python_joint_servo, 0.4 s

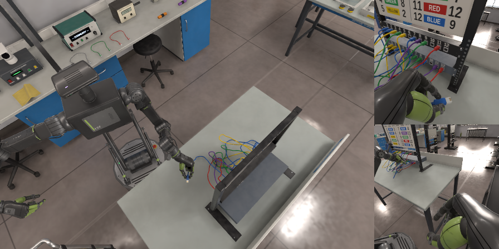R joints -44 83 55 90 -45 88 160, 333 -418 290, -34 54 -77, 85 53 0, 14, tips 15 26 124, 15 68 126, 7 43 74, -10 41 65, -22 39 60. L joints 18 13 -2 120 -8 -89 78, 539 286 178, 59 -29 -76, -43 -90 0, 2, tips 15 -35 124, 16 -58 125, 7 -45 63, -10 -43 56, -22 -42 51. Torso joints 447. Base. Camera 856 199 1322, -47 18 -87, 45 89 -6
right.servo_j([-0.764, 1.441, 0.956, 1.572, -0.784, 1.529, 2.785])
right.gripper.move(0.014)
right.move_thumb(0.015, 0.026, 0.124)
right.move_index(0.015, 0.068, 0.126)
right.move_middle(0.007, 0.043, 0.074)
right.move_ring(-0.010, 0.041, 0.065)
right.move_little(-0.022, 0.039, 0.060)
left.servo_j([0.315, 0.227, -0.027, 2.091, -0.139, -1.557, 1.370])
left.gripper.move(0.002)
left.move_thumb(0.015, -0.035, 0.124)
left.move_index(0.016, -0.058, 0.125)
left.move_middle(0.007, -0.045, 0.063)
left.move_ring(-0.010, -0.043, 0.056)
left.move_little(-0.022, -0.042, 0.051)
torso.move(0.447)
base.move(0.000, 0.000, 0.000)

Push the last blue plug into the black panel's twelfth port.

right.servo_j([-0.764, 1.440, 0.956, 1.572, -0.784, 1.529, 2.784])
right.move_index(0.015, 0.067, 0.126)
left.servo_j([0.433, 0.198, -0.066, 1.980, -0.379, -1.678, 1.544])
left.gripper.move(0.000)
left.move_thumb(0.017, -0.053, 0.118)
left.move_index(0.019, -0.041, 0.119)
